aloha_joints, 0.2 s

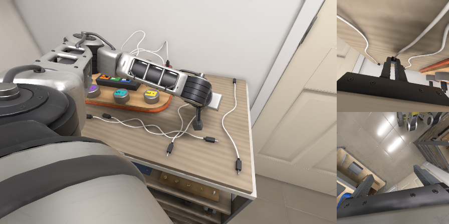R joints -6 116 28 105 -60 102 -154, 343 -381 292, 0 0 -100, 0 100 0, 110. L joints 75 65 -94 124 29 -76 93, 485 298 58, 67 24 -70, -36 93 -2, 12. Torso joints 346. Base. Head 49 44. Camera 95 62 423, 48 55 -69, 75 -66 0
[1.316, 1.136, -1.635, 2.162, 0.500, -1.321, 1.618, 0.11, -0.113, 2.017, 0.486, 1.828, -1.040, 1.772, -2.693, 1.00, 0.346, 0.000, 0.000, 0.000, 0.851, 0.759]

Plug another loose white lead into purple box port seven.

[1.365, 1.269, -1.522, 2.193, 0.667, -1.270, 1.680, 0.00, -0.113, 2.016, 0.486, 1.828, -1.040, 1.772, -2.693, 1.00, 0.346, 0.000, 0.000, 0.000, 0.849, 0.759]
